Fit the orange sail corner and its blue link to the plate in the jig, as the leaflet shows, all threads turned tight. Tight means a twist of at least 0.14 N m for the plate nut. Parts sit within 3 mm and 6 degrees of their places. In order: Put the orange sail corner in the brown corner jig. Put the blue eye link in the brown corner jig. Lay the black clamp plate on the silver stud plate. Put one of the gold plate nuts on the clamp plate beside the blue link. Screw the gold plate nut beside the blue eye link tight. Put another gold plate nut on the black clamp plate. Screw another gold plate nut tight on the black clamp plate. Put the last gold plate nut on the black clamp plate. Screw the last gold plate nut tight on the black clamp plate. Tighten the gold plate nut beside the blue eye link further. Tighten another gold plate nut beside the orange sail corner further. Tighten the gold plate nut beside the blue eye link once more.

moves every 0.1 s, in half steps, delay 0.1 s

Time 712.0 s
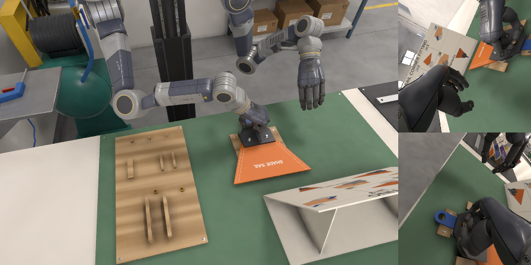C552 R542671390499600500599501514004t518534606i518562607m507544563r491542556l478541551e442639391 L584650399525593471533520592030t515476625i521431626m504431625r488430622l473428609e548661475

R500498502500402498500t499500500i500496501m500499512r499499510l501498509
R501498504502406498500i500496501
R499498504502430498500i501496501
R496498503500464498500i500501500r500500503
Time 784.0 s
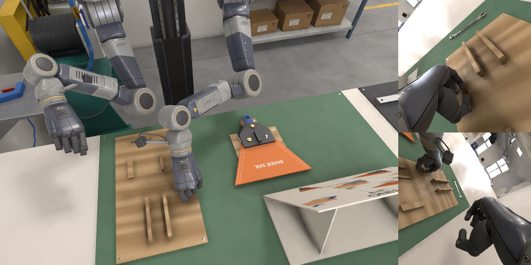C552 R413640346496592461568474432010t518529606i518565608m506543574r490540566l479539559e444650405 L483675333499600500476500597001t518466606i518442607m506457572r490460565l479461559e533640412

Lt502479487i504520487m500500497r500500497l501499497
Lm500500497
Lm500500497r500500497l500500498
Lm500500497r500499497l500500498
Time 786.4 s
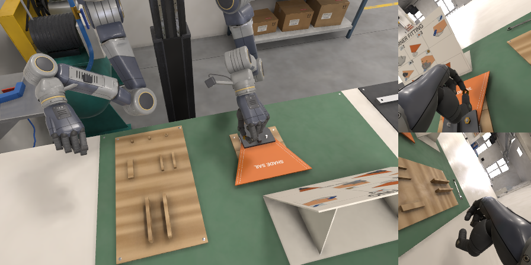C552 R414640346496592461568474432010t518529606i518565608m506543574r490540566l479539559e444650405 L537654369498598480459517589002t518465606i518442608m506455562r490456556l478458551e549661458

L581520550528492499500e518494509
L560532539522494498500
L533542522514496497500
L510544508
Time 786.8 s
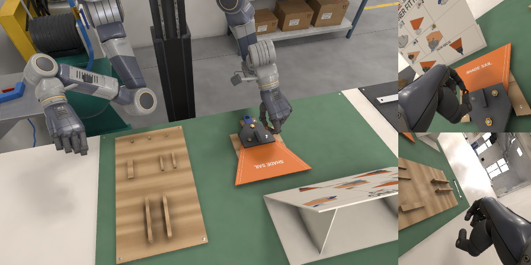C552 R414640346496592461568474432010t518529606i518565608m506543574r490540566l479539559e444650405 L553660380499600499454500589002t518465606i518442608m506455562r490456556l478458551e548661462

L500532502
L498518500
L498508500
L500502502
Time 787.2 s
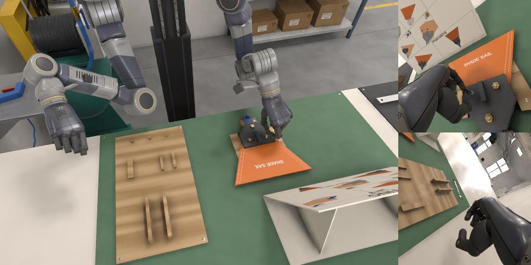C552 R414640346496592461568474432010t518529606i518565608m506543574r490540566l479539559e444650405 L553666380499600500454499589002t518465606i518442608m506455562r490456556l478458551e544663465

hold
hold
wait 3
L498500500
hold
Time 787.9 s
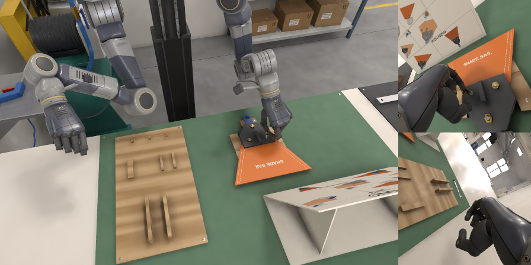C552 R414640346496592461568474432010t518529606i518565608m506543574r490540566l479539559e444650405 L553667380500600500454500589002t518465606i518442608m506455562r490456556l478458551e543663465

L498498502
hold
hold
L498504500
L498510498
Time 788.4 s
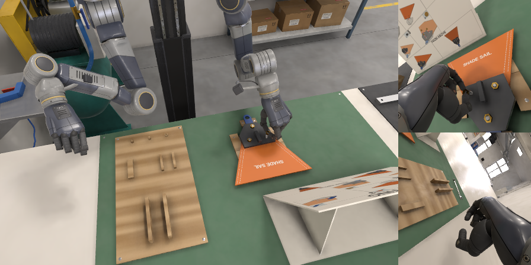C552 R414640346496592461568474432010t518529606i518565608m506543574r490540566l479539559e444650405 L553667380500600500454500589002t518465606i518442608m506455562r490456556l478458551e543663465

L498512498
L498510500
L498508502
L500506502
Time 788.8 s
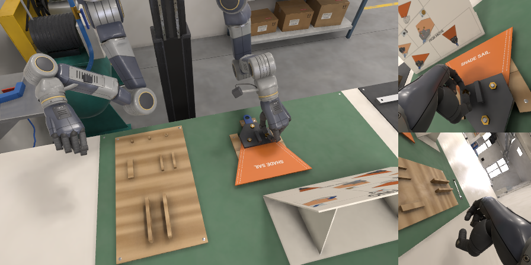C552 R414640346496592461568474432010t518529606i518565608m506543574r490540566l479539559e444650405 L553669379499600500454499589002t518465606i518442608m506455562r490456556l478458551e542663466

hold
hold
hold
L498504502500520500500
L498504502500542500500
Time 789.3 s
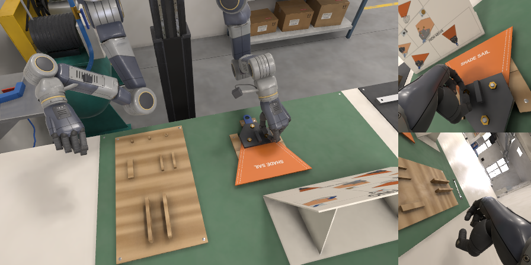C552 R414640346496592461568474432010t518529606i518565608m506543574r490540566l479539559e444650405 L553669379500600500456500590002t518465606i518442608m506455562r490456556l478458551e540663467

L498504500500570500500
L498504500502594500500e553488498
L498504500500598502500
L498504502500588502500t501484491i504516490
